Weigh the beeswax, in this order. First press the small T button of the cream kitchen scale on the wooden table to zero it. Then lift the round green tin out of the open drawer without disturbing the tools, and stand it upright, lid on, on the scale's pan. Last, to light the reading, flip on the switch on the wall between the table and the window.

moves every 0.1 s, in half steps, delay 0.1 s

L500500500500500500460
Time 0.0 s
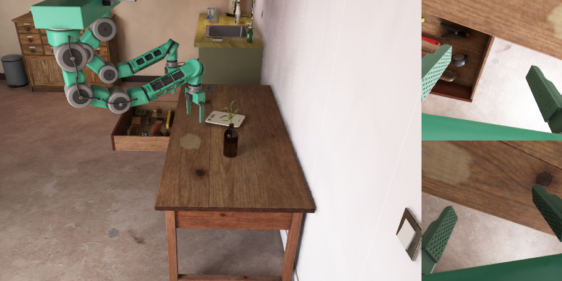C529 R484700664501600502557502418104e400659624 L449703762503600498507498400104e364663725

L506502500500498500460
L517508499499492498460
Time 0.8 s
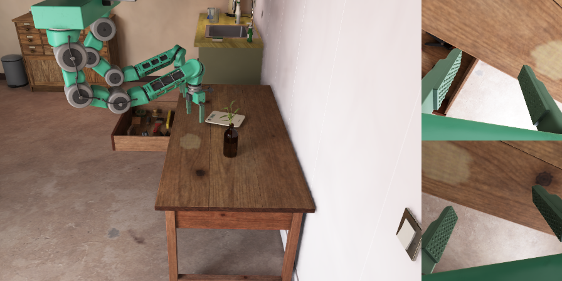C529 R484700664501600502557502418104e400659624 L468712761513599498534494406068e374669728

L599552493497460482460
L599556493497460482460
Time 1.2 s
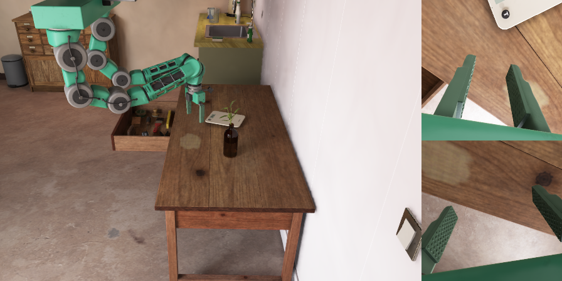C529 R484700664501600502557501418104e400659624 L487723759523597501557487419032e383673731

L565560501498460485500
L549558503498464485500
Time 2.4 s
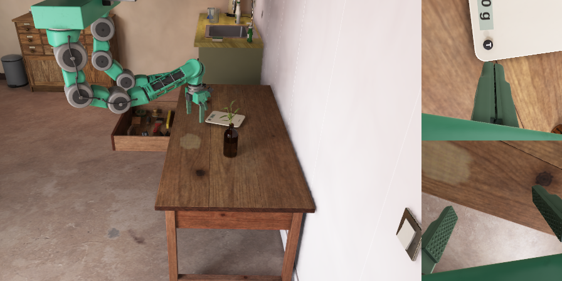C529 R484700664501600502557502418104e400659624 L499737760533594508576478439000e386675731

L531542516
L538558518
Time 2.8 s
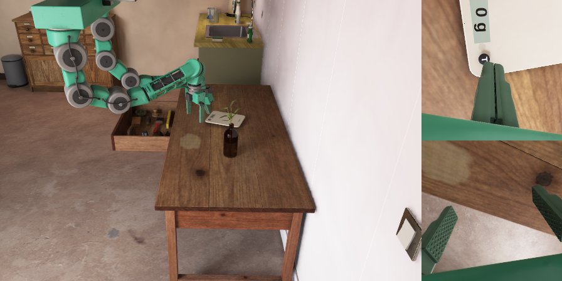C529 R484700664501600502557502418104e400659624 L506747763533594508576478439000e394674733

L509552505
L502540501
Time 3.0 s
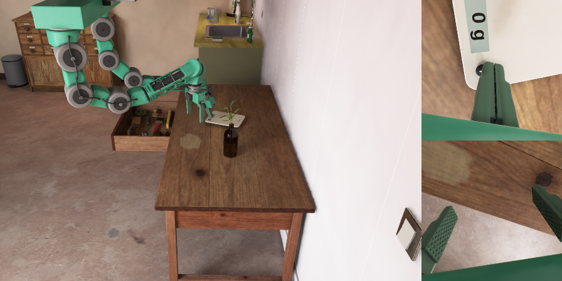C529 R484700664501600502557502418104e400659624 L507752764533594508576478439000e396674734

L500530500
L500528500
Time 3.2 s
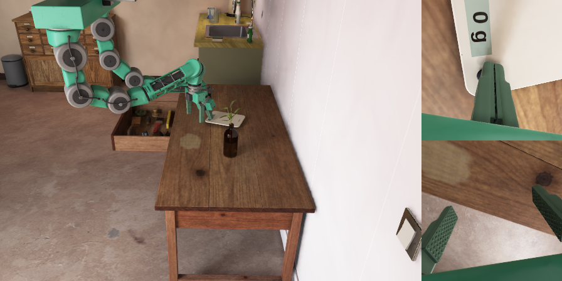C529 R484700664501600502557502418104e400659624 L507754764533594508576478439000e397674734

hold
hold
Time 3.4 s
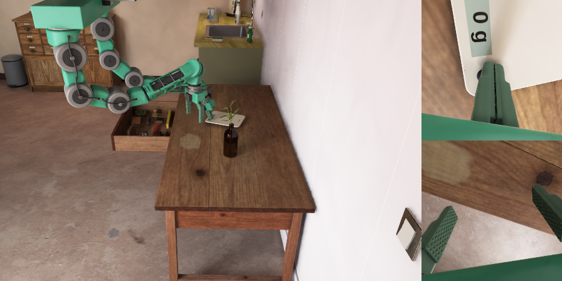C529 R483700665500600502557502418104e400659624 L507754764533594508576478440000e397674734

hold
L498524499500502500540
L498514499500502500540
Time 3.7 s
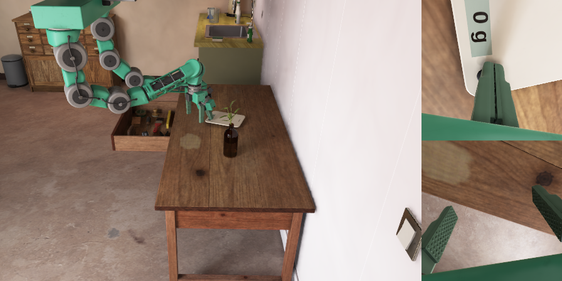C529 R483700665500600502557502418104e400659624 L507754764533594508577478440000e397674734

L496498501501500498540
L485468508502496499540
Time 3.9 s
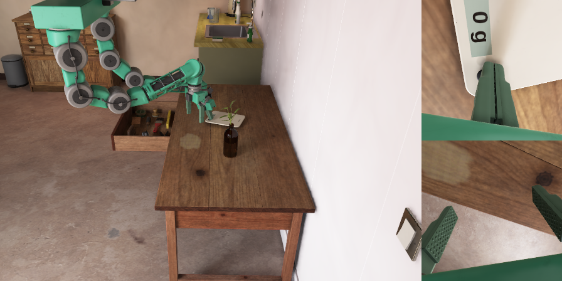C529 R484700665501600502557502418104e400659624 L507754764533594507576478439000e397674734

L468438517502490501540
L444420533503482503540
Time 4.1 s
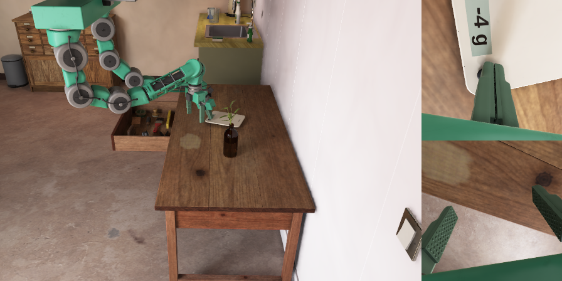C529 R484700664501600502557502418104e400659624 L506752764533594508577478440001e396674734

L422428543503476505540
L402450554502474507540
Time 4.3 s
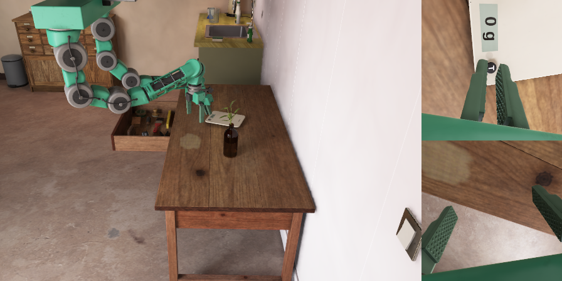C529 R484699664500600502557502418104e400659624 L500743768531594511581480445022e388675733

L393472557502474507540
L389492560503476505540
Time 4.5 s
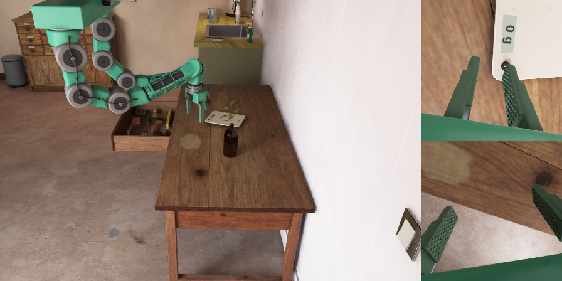C529 R484699664500600502557502418104e400659624 L493739772529595514585481451035e385676732

L389502560503476505540
L386510559502476507540
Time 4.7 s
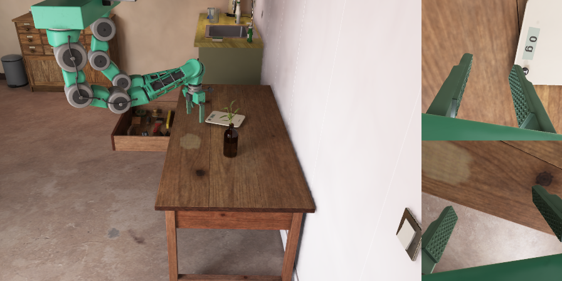C529 R484700664500600502557502418104e400659624 L479737779526595517590483459058e375677729

L388510560502474507540
L390514558503474505533
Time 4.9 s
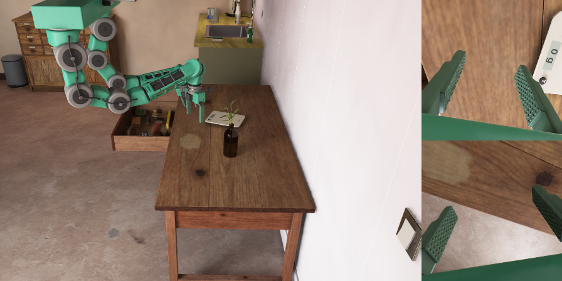C529 R484700664500600502557502418104e400659624 L468738785522595520593485467076e369677727

L389518560503474505500
L388522560502474507500
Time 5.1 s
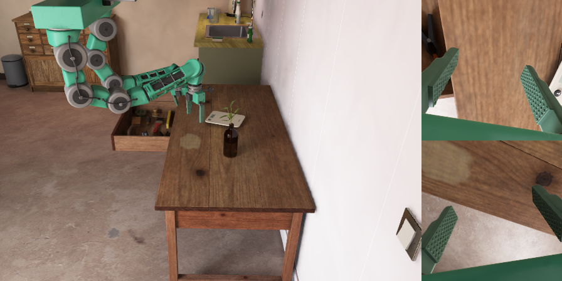C529 R484700664500600502557502418104e400659624 L460739789520596522595486473089e367677726

L390524558504476507500
L393526557505476506500
